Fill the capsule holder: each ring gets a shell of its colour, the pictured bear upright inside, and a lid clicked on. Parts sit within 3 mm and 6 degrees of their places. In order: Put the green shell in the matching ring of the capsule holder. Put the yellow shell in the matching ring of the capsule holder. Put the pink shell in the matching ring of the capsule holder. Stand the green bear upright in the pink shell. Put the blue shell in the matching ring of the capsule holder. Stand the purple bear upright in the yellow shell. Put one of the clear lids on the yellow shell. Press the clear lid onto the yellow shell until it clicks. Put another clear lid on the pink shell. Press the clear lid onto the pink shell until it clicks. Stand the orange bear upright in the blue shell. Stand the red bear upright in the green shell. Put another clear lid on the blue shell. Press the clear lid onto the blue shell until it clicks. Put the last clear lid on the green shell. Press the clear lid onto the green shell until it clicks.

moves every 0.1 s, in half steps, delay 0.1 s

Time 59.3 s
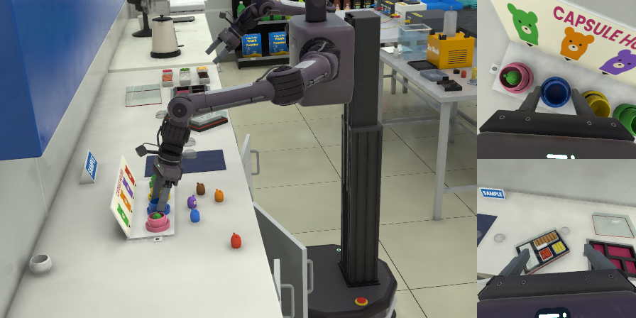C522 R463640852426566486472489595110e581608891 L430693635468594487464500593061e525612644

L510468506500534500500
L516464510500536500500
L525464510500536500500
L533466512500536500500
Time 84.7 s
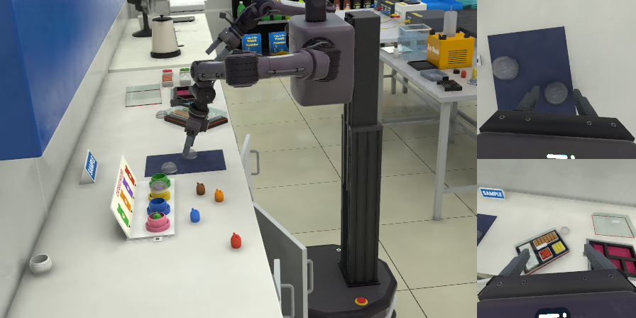C522 R463640852426566486472489595110e581608891 L444694739467594504512500599067e496607671

L502514499
hold
hold
L504498498500500500479
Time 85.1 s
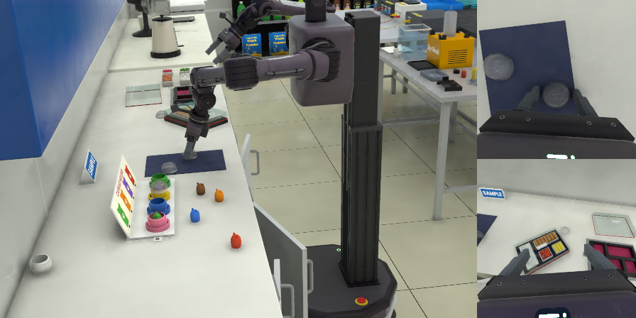C522 R463640852426566486472489595110e581608891 L443698739467594504512500599067e495609672

hold
hold
hold
hold
hold
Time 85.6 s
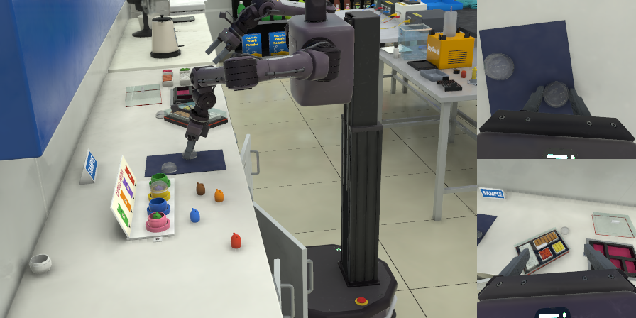C522 R463640852426566486472489595110e581608891 L444698739467594504512500599051e495609672

hold
L501498497500500500495
hold
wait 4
L503478496
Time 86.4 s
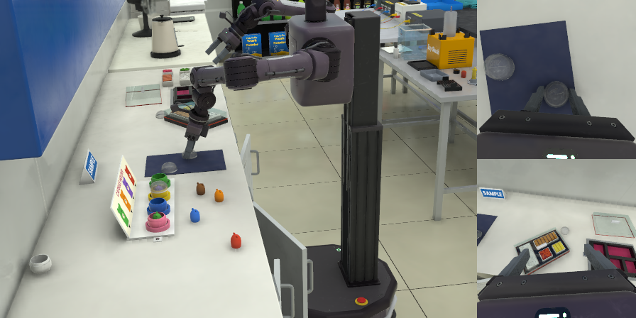C522 R463640852426566486472489595110e581608891 L443698739467594504512500599049e495609672

L503454492
L499430476500494500500
L497418454500490500500
L497428428500488500500
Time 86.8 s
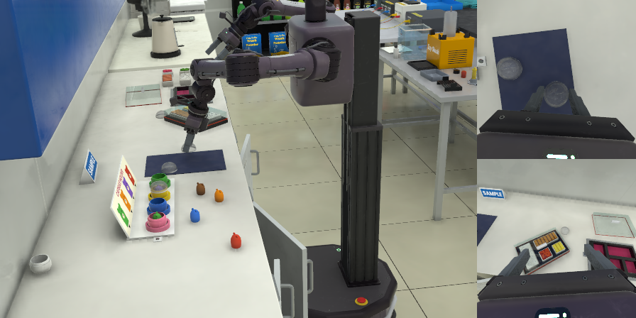C522 R462640852426566486472489595110e581608891 L444691737467594504512500599049e497605669

L495450404500486500500e546472453
L491476393500484500500e550472453
L490492391500484500500e550490453
L492500390500486500500e549504455
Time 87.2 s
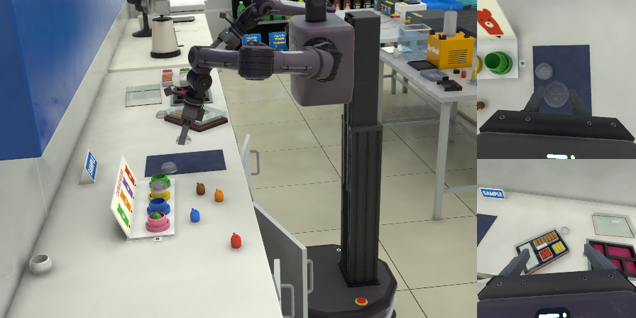C522 R463640852426566486472489595110e581608891 L442677717466594500500500600049e507599659

L491502388500486500500
L493502387500486500500
L493502387498486501500
L493502387498484501500
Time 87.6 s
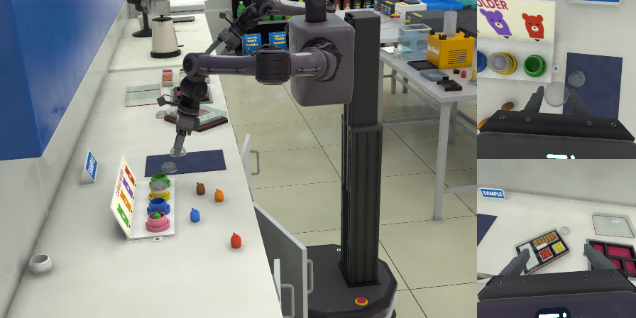C522 R463640852426566486472489595110e581608891 L439678693467594497489500599049e519601649

L491502388500484500500
L492502390500486500500
L492502390498486501500e521502489
L492502390498486501500
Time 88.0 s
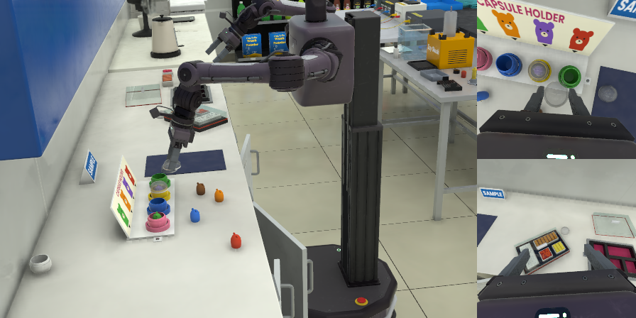C522 R463640852426566486472489595110e581608891 L437678668467594493478500598049e527604644

L490500391500486500500
L492502390500484500500
L492502390498484501500
L492502390498486501500
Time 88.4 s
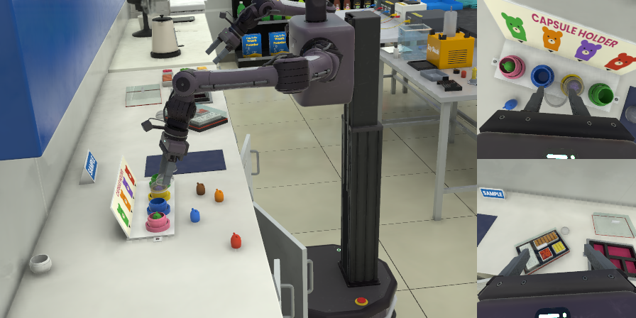C522 R463640852426566486472489595110e581608891 L434679643468594489467500595049e529605643

L494506394500486500500
L494514403498488501500
L495520418498490501500
L495524446
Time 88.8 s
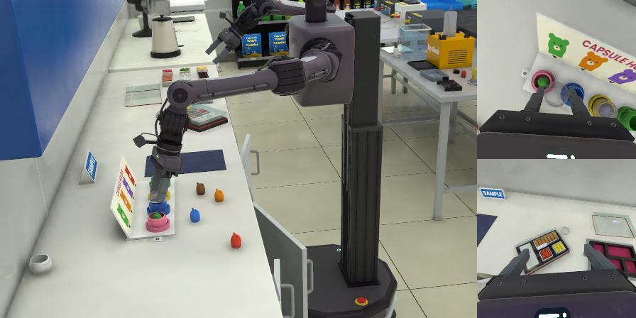C522 R463640852426566486472489595110e581608891 L432681620470594486458500591049e525606644

L498524474
L501516493
L504506500
L503500501
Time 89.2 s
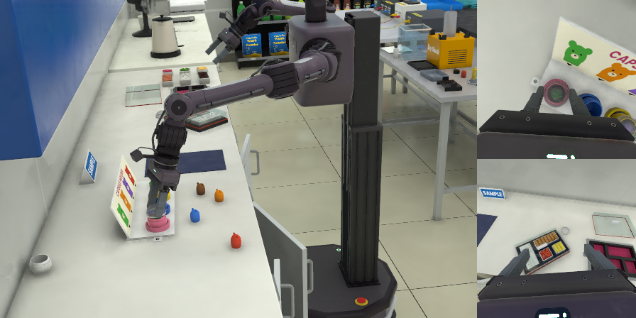C522 R462640852426566486472489595110e581608891 L431687612470594485456500590050e522609646

hold
hold
hold
hold
hold
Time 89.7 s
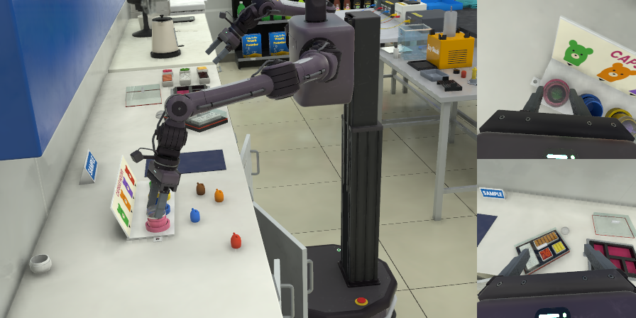C522 R463640852426566486472489595110e581608891 L431687612470594485456500590051e522609646

L504498504
L503496505
L502496504
hold
hold
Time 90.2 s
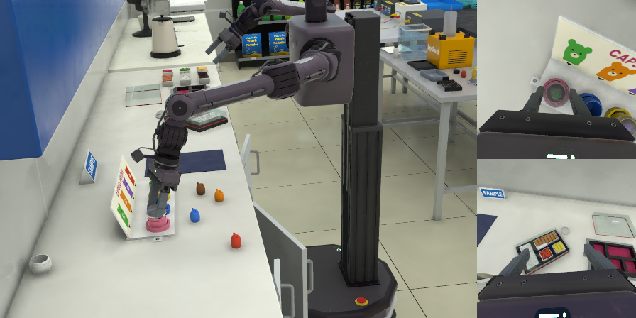C522 R463640852426566486472489595110e581608891 L432687612470594485456500590052e522609645

L501504502
L501510502
L503510501
L503506501
L503502501
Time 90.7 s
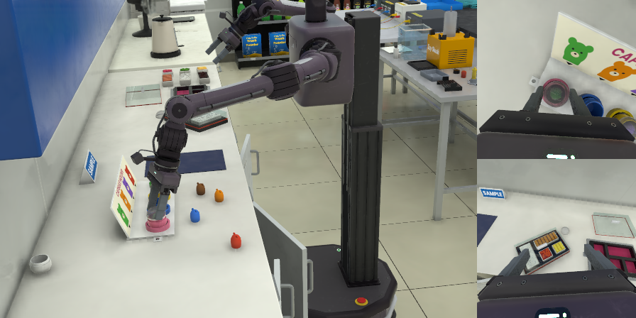C522 R463640852426566486472489595110e581608891 L431689612470594485456500590052e522609646

hold
hold
L503498501500500500510
L503498501500500500506
hold
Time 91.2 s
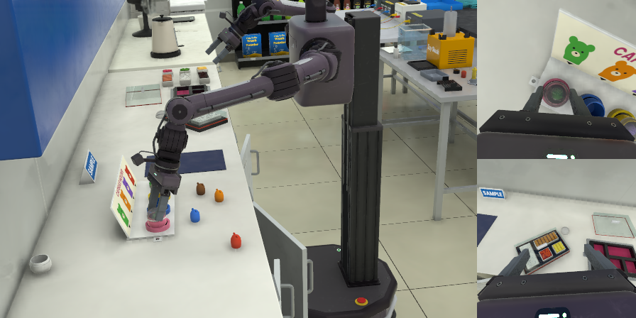C522 R463640852426566486472489595110e581608891 L431689612470594485456500590052e522610646

hold
L501496502
L501484502
L501472502
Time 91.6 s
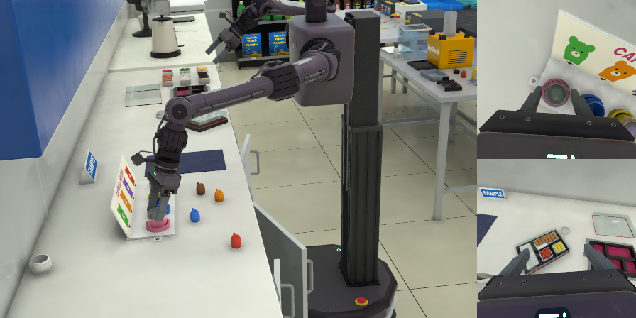C522 R463640852426566486472489595110e581608891 L431689612470594485456500590058e522610646

L500470500
L498476501
L498486501
hold
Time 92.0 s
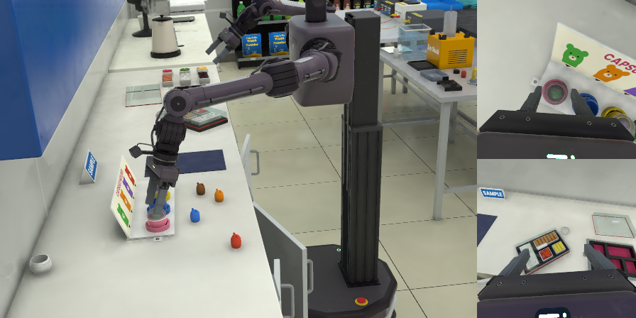C522 R463640852426566486472489595110e581608891 L431684612470594485456500590058e522608646

hold
L503498501500500500471
hold
hold
hold
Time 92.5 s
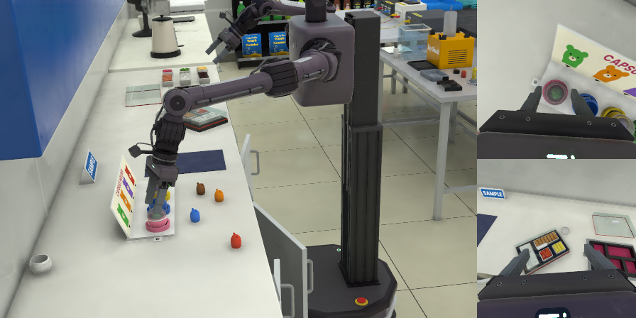C522 R463640852426566486472489595110e581608891 L431683612470594485456500590053e521608646

hold
hold
L501500502
L504506503
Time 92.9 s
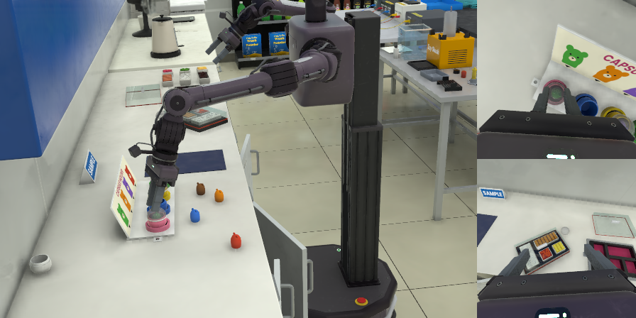C522 R463640852426566486472489595110e581608891 L431683612470594485456500590029e521608646

L504514503
L505520502
L508528503
L510532502
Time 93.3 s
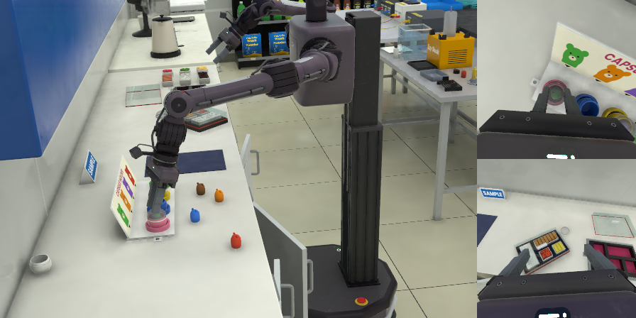C522 R463640852426566486472489595110e581608891 L431685612469594484456500590029e521608646

L510536502
L509538500
L508536498
L508522498
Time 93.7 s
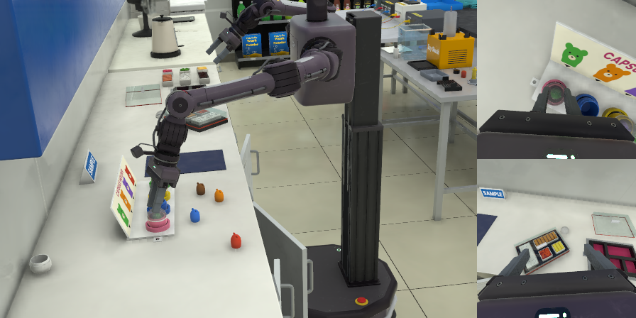C522 R463640853426566486472489595110e581608891 L431685613468593483456501590030e522609646

L507506496
L504494496
L505484497
L506482499
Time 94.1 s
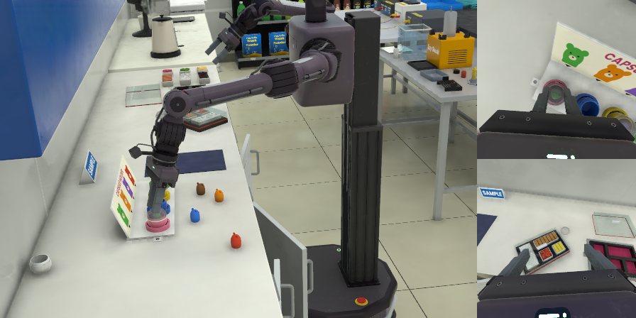C522 R462640852426566486472489595110e581608891 L431684612470594485456501590029e521608646

L505486502
hold
hold
hold
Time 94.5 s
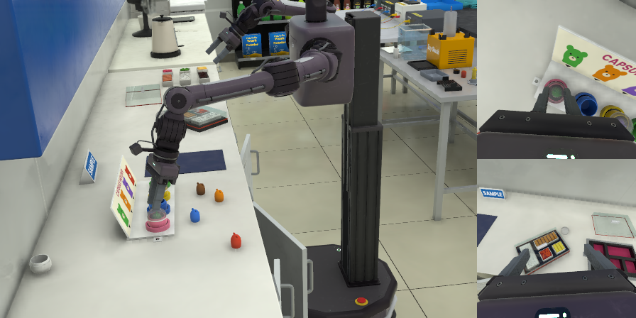C522 R463640852426566486472489595110e581608891 L431682612470594485456500590029e522607646

hold
L503498501500500500536
hold
hold
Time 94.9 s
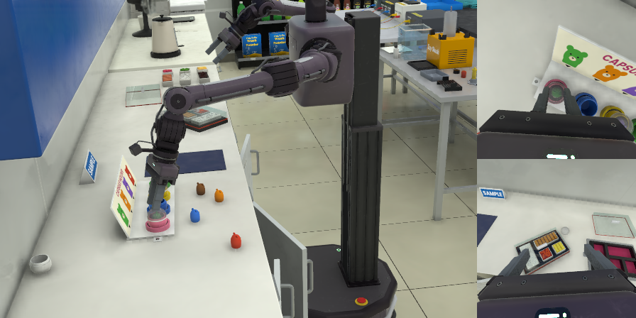C522 R463640852426566486472489595110e581608891 L431682612470594485456500590029e522607646

hold
hold
hold
L503502501
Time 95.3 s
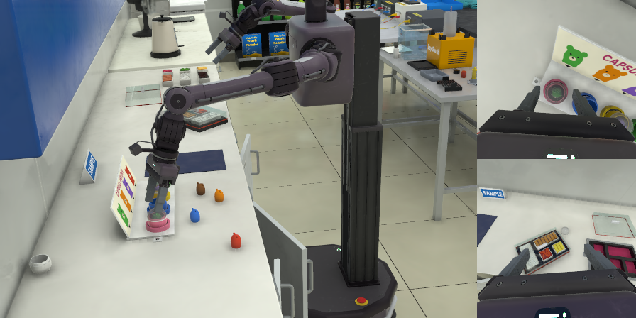C522 R463640852426566486472489595110e581608891 L431682612470594485456500590065e522607646

L504516503
L504528504
L504532504
L502526504
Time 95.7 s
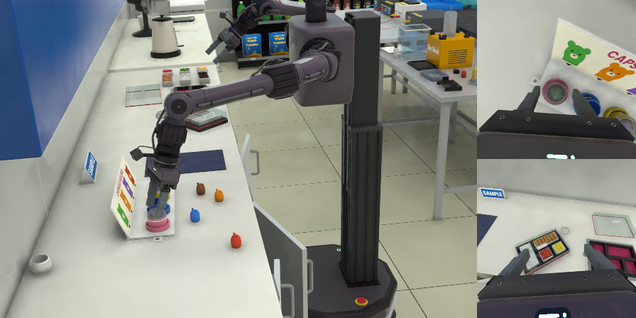C522 R463640852426566486472489595110e581608891 L431687612470594485456500590065e522609646

L501514502
hold
hold
L504498503500500500482
hold
